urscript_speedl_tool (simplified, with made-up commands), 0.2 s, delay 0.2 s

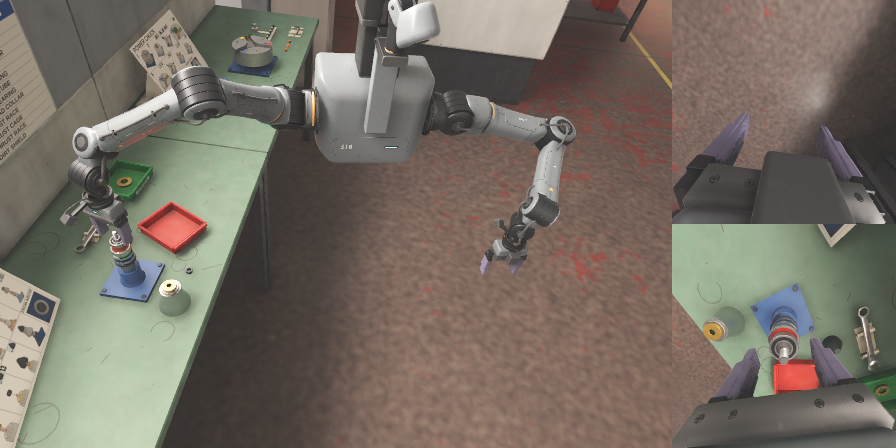R -525 936 810, 1 100 0, -93 1 37, 70. L 625 1125 909, 0 100 0, -100 0 -9, 94. Base. Camera 2043, 6 72 69, 100 -8 0

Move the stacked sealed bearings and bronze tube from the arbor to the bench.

right: speedl(in_tool([0.000, 0.000, 0.000, 0.00, 0.00, 0.00]), a=5)
right: rq_move(65)
left: speedl(in_tool([0.000, 0.000, 0.000, 0.00, 0.00, 0.00]), a=5)
left: rq_move(0)
set_base([0.000, 0.000, 0.00])
